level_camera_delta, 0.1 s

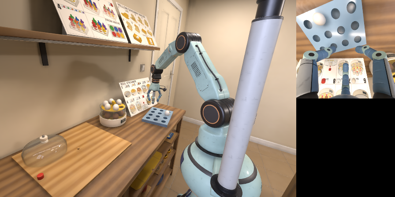R 74 381 1025, -1 100 1, -92 0 -39, 57, tips 0 -37 147, 32 18 146, -31 18 147. Base. Camera 540, 3 34 94, 100 -8 0

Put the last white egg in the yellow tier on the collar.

R554512511500500499500t500500500i500500500m500500500 B500500500
